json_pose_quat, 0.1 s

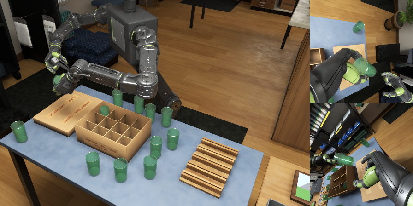R 441 -50 245, -27 92 -28, 92 16 -36, 43, tips 15 7 124, 15 86 125, 6 43 74, -10 40 66, -21 39 60. L 483 112 256, -7 -93 -36, -64 -23 73, 49, tips 16 -14 124, 24 -78 125, 6 -77 125, -10 -43 56, -22 -41 51. Base. Camera 693 1301 981, -43 -68 -60, -86 52 3
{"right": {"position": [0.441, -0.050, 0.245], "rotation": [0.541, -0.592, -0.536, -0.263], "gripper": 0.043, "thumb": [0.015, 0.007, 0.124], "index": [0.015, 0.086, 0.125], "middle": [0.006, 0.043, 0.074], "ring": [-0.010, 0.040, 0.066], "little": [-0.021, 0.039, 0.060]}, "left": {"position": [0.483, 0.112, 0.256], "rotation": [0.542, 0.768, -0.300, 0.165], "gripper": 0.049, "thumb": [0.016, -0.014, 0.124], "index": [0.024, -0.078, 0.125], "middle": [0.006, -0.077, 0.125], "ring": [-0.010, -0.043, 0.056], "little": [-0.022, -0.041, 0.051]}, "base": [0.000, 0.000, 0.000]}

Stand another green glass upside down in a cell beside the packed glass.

{"right": {"position": [0.460, -0.087, 0.259], "rotation": [0.595, -0.628, -0.412, -0.285]}, "left": {"position": [0.473, 0.073, 0.263], "rotation": [0.614, 0.723, -0.255, 0.188], "gripper": 0.034, "thumb": [0.019, -0.040, 0.118], "index": [0.023, -0.063, 0.123], "middle": [0.006, -0.065, 0.122], "ring": [-0.010, -0.043, 0.055], "little": [-0.021, -0.041, 0.051]}}
